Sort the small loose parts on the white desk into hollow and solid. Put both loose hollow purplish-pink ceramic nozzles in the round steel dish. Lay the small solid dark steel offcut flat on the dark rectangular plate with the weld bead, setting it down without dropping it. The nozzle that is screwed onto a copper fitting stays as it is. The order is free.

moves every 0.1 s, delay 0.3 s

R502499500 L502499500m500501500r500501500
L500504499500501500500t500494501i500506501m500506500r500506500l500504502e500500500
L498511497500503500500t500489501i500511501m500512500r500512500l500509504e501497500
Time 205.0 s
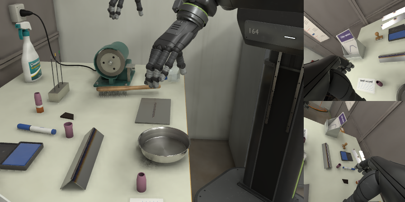C525 R481530477500600500424500435080t513490603i518589604m503590605r489590602l476588586e514511562 L508548386500600500576500565080t513510603i518411604m503411605r489410602l476412586e593505365

L494523493500507500500t500489501i500513501m500512500r500512500e500507499
L490536489500511500500t500488500i500511500m500512500r500512500
L486547486500514500500t500497500i500501500m500501500r500505500l501505502
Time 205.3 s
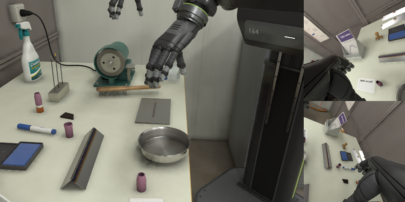C525 R481530477500600500424500435080t513490603i518589604m503590605r489590602l476588586e513511562 L507549386500600500577500564075t513505604i518417605m503416605r490416602l476416588e593505365

L484554484500517501500t500492500i500503500m500502500r500505500l501507502
L483559484500518501500t500497500i500503500m500504500r500503500
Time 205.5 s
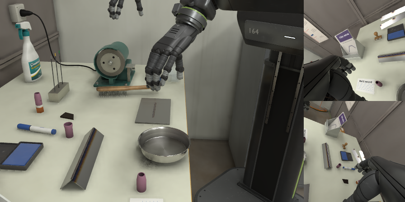C525 R481530477500600500424500435080t513490603i518589604m503590605r489590602l476588586e513511562 L506554385501600500580500560061t513498605i518425606m503424605r490424602l476421590e593506364

L483560484500519501500t500496500i500504500m500505500
L484561484500519501500t500499500i500499500m500501500e495535506
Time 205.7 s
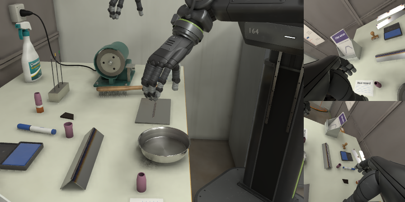C525 R481530477500600500424500435080t513490603i518589604m503590605r489590602l476588586e513511562 L503562383501600500585499553058t513496605i518425606m503424605r490426602l477424591e592511364

L485561484500518501500t500492500i500503500m500501500e492533509
L487558486500517501500t500499500i500502500m500501500e491531511
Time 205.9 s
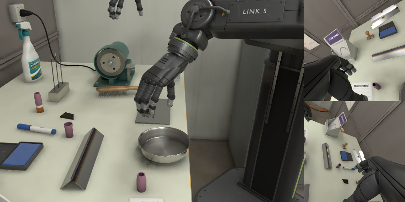C525 R481530477500600500424500435080t513490603i518589604m503590605r489590602l476588586e513511562 L501569381501600500588499547052t513493605i518428606m503427605r490428602l477427592e592517364

L489552489500516502500t500496500m500503500e490530512
L492543492499513502500t500503500m500501500e493525511
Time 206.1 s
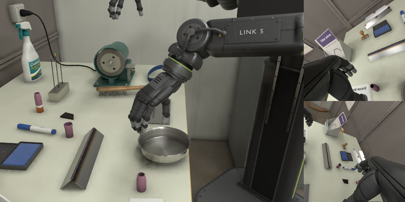C525 R481530477500600500424500435080t513490603i518589604m503590605r489590602l476588586e513511562 L498578378501600500593499538051t513492605i518428606m503428605r490429602l477428592e591522366

L495533494499510502500
L497522496
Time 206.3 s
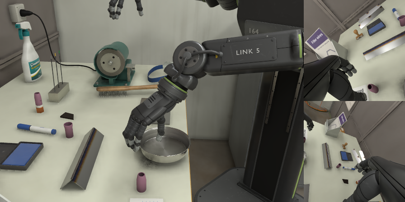C525 R481530477500600500424500435080t513490603i518589604m503590605r489590602l476588586e513511562 L495589376501600501596499527046t513489605i518430606m503429605r490429602l477428592e589526367

L499513498
hold
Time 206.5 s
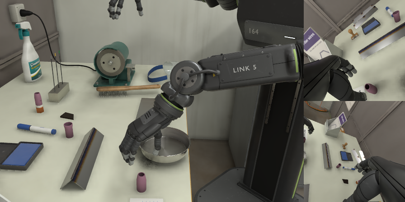C525 R481530477500600500424500435080t513490603i518589604m503590605r489590602l476588586e513511562 L494595375500600500598500521047t513490605i518430606m503430605r490429602l477428592e589530369

hold
L502500500500500500500
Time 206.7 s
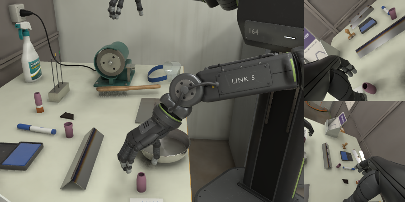C525 R481530477500600500424500435080t513490603i518589604m503590605r489590602l476588586e513511562 L494598374500600500598500519048t513491605i518430606m503430605r490429602l477428592e588531370

hold
Lm500501500l500501500
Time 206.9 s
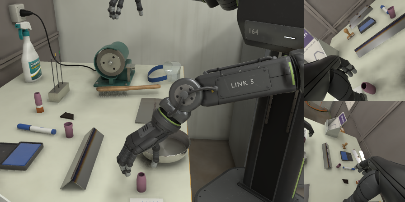C525 R481530477500600500424500435080t513490603i518589604m503590605r489590602l476588586e513511562 L493598374500600500598500519048t513491605i518430606m503430605r490429602l477428592e588532370

L501501501t500496500i500504500m500505500r500505500l500505500
L501505501l500505500
L501511502t500496500i500504500m500505500r500505500l500505500
L502518502t500496500i500505500m500505500r500505500l500505500
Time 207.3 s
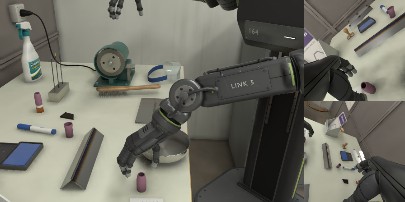C525 R481530477500600500424500435080t513490603i518589604m503590605r489590602l476588586e513512562 L494599374500600500598500519047t513491605i518431606m503431605r490430602l477429592e588532370

L502522502t500496500i500505500m500505500r500505500l500505500
L502522501t500496500i500506500m500505500r500505500l500505500
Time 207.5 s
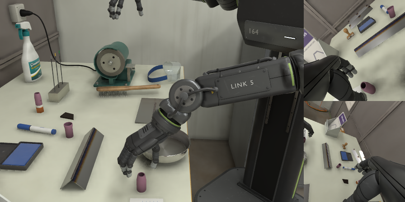C525 R481530477500600500424500435080t513490603i518589604m503590605r489590602l476588586e513512562 L493599374500600500598500519042t513488605i518433606m503434605r490433602l477432592e588533370

L501520500t500496500i500506500m500505500r500505500l500505500
L501516500t500495500i500506500m500505500r500505500l500505500
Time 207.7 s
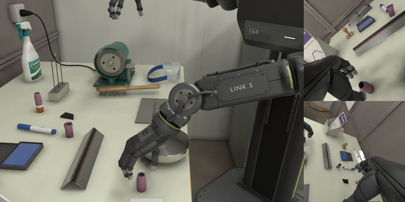C525 R481530477500600500424500435080t513490603i518589604m503590605r489590602l476588586e513512562 L494602375500600500598500519037t513486605i518436606m503437605r490436602l477435592e587534371

L501511500t500495500i500506500m500505500r500505500l500505500
Lt500495500i500506500m500505500r500505500l500505500
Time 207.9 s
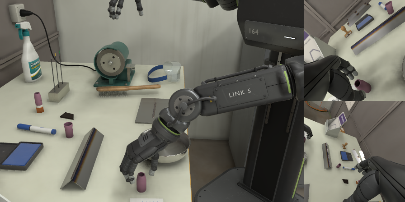C525 R481530477500600500424500435080t513490603i518589604m503590605r489590602l476588586e513512562 L494607375500600500598500519030t513483605i518440606m503441605r490440602l477439592e587536372

Lt500495500i500507500m500505500r500505500l500505500
Lt500495500i500507500m500505500r500505500l500505500
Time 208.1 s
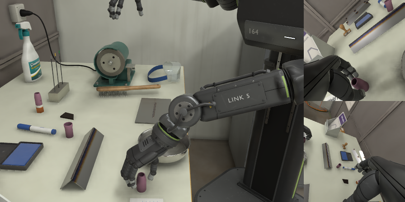C525 R481530477500600500424500435080t513490603i518589604m503590605r489590602l476588586e513512562 L494609375500600500598500519025t513481605i518443606m503443605r490442602l477441592e587538373

Lt499500500i500501500m500505500r500505500l500505500
Lt500497499i500504498m500501499r500506500l500506500
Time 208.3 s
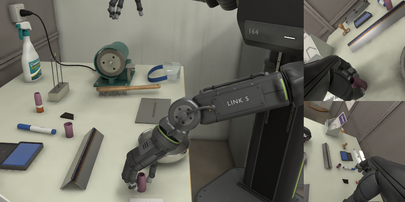C525 R481530477500600500424500435080t513490603i518589604m503590605r489590602l476588586e513512562 L493610375500600500598500518019t513478605i518447606m503447605r490446602l477445592e586538374

L502496500t500490498i500507498m500501499r500507500l500506500
L502490500t501484495i500509497m500502498
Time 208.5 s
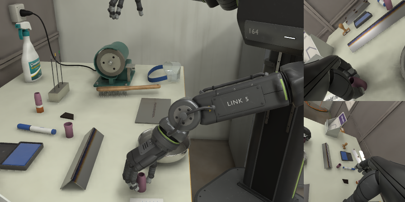C525 R481530477500600500424500435080t513490603i518589604m503590605r489590602l476588586e513512562 L493609375500600500598500519018t513478605i518448607m503448606r490448602l477448592e586538374

L502480500t501483495i499509497
L501471500i499510497m500505498e502483492
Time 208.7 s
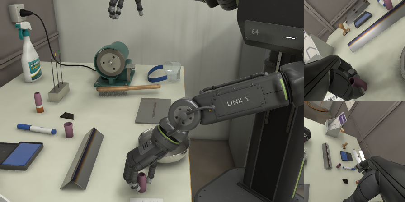C525 R481530477500600500424500435080t513490603i518589604m503590605r489590602l476588586e513512562 L493610375500600500598500519017t513479605i518449606m503449605r490453602l477452592e587538374

L501468501t502486496e501481492
L502470500i499511496m500506498
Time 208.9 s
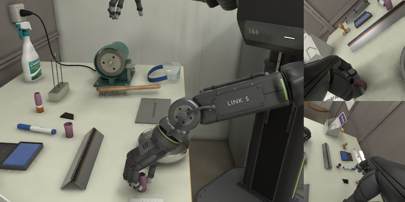C525 R481530477500600500424500435080t513490603i518589604m503590605r489590602l476588586e513512562 L494608375500600500598500519015t512476605i518449606m503448605r490455602l477454592e587537373

L502478500t503485496
Li499511496
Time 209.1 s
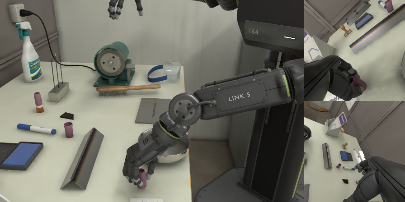C525 R481530477500600500424500435080t513490603i518589604m503590605r489590602l476588586e513511562 L494603375500600500598500519015t512476604i518449606m503448605r490456602l477454592e587534371

L501494500
Lt502484495m501505498
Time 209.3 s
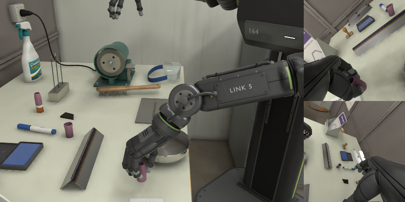C525 R481530477500600500424500435080t513490603i518589604m503590605r489590602l476588586e513511562 L494599375500600500598500519015t512476604i518449606m503448605r490456602l477454592e588532370

hold
hold
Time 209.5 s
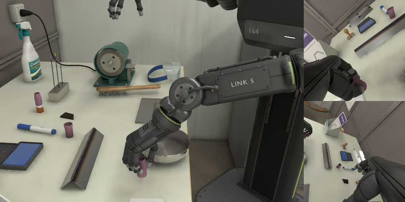C525 R481530477500600500424500435080t513490603i518589604m503590605r489590602l476588586e513511562 L494598375500600500598500519015t513476605i518449606m503449605r490456602l477454592e588531370

hold
hold
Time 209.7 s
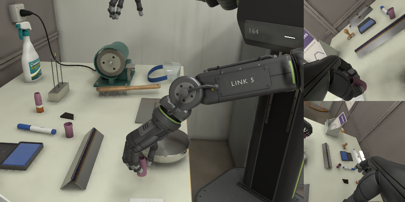C525 R481530477500600500424500435080t513490603i518589604m503590605r489590602l476588586e513511562 L494597375500600500598500519015t513476605i518449606m503448605r490456602l477454592e588531370

L503498500
hold
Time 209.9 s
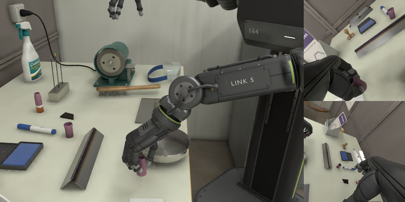C525 R481530477500600500424500435080t513490603i518589604m503590605r489590602l476588586e513511562 L493597375500600500598500519015t513476605i518449606m503448605r490456602l477454592e588531370

hold
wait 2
L506496509
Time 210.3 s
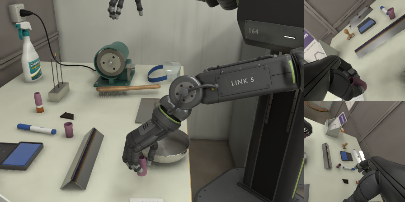C525 R481530477500600500424500435080t513490603i518589604m503590605r489590602l476588586e513511562 L494597375500600500598500518015t513476605i518449606m503448605r490456602l477454592e588531369

L512492518500501500500
L520488534
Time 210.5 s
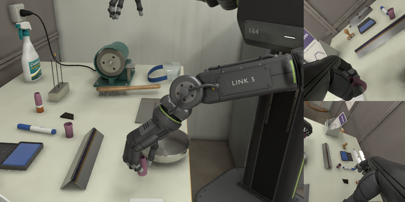C525 R481530477500600500424500435080t513490603i518589604m503590605r489590602l476588586e513511562 L494597375500600500598500519015t513476604i518449606m503448605r490456602l477454592e588531369

L528486547500502500500
L533488558e512494490
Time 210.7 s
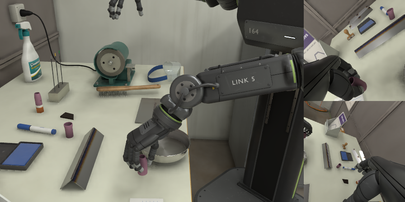C525 R481530477500600500424500435080t513490603i518589604m503590605r489590602l476588586e513511562 L495596377500600500598500518015t513476604i518449606m503448605r490456602l477454592e589530369

L536493564501502500500e508498494
L537502565501502500500e505506498
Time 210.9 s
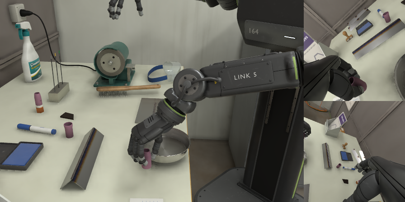C525 R481530477500600500424500435080t513490603i518589604m503590605r489590602l476588586e513511562 L498594383500600499598500518015t513476604i518449606m503448605r490456602l477454592e591529367

L536511562501502500500e502513502
L529522548e499519506
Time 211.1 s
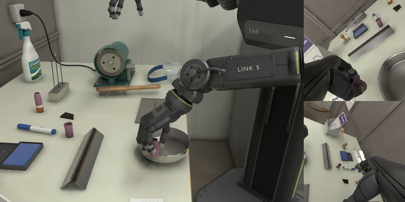C525 R481530477500600500424500435080t513490603i518589604m503590605r489590602l476588586e513511562 L505593395499600499599501516015t513476604i518449606m503448605r490456602l477454592e593529365

L519529532
L511531517500501499500
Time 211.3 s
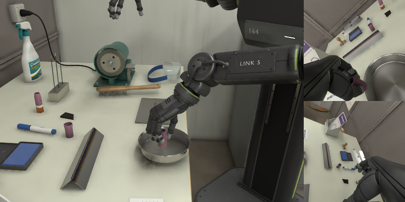C525 R481530477500600500424500435080t513490603i518589604m503590605r489590602l476588586e513511562 L509594402499600500599501516015t513476604i518449606m503448605r490456602l477454592e594530365

L505527508
L503520503
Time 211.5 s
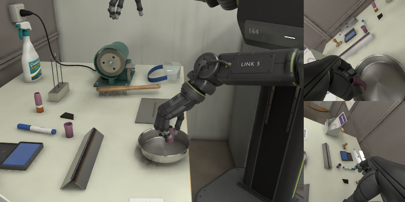C525 R481530477500600500424500435080t513490603i518589604m503590605r489590602l476588586e513511562 L513598408499600500599501515015t513476604i518449606m503448605r490456602l477454592e594533366

L502514501
hold
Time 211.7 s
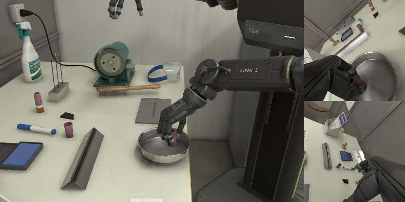C525 R481530477500600500424500435080t513490603i518589604m503590605r489590602l476588586e513511562 L514604410500600500599500515015t513476604i518449606m503448605r490456602l477454592e593536367

hold
L501501500
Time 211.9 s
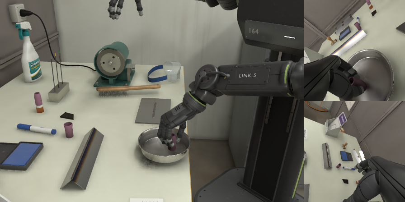C525 R481530477500600500424500435080t513490603i518589604m503590605r489590602l476588586e513511562 L514606410500600500599500515015t513476604i518449606m503448605r490456602l477454592e593538368

hold
hold
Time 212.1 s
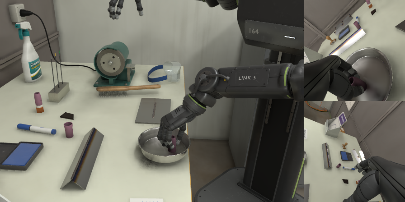C525 R481530477500600500424500435080t513490603i518589604m503590605r489590602l476588586e513511562 L514606410500600500599500515015t513476604i518449606m503448605r490456602l477454592e593538368

R496506496t500502501i500498501m500497500r500497500l500498501 L501500500t501488497i499508498m500504499
R490514490t500508501i500492501m500492500r500492500l500494503e490512490 Lt500496499i500503499m500501499e499500500
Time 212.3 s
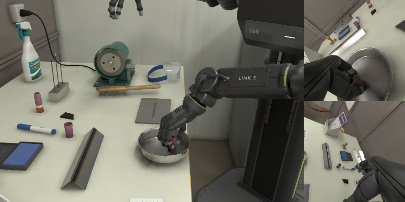C525 R481530477500600500424500435080t513490603i518589604m503590605r489590602l476588586e513511562 L514606410500600500599500515015t513476604i518449606m503448605r490456602l477454592e593539368

R481525481t500511501i500488501m500488500r500488500l500492504 Lt500501500i500499500m500499500r500499500
R473533473t500512500i500488500m500488500r500488500e479522476 L501500500t500501500i500499500m500499500r500498500l500498500
R468540466t500512500i500489500m500488500r500488500l501494503e476524468 Lt500501500i500498500m500498500r500497500l500497500
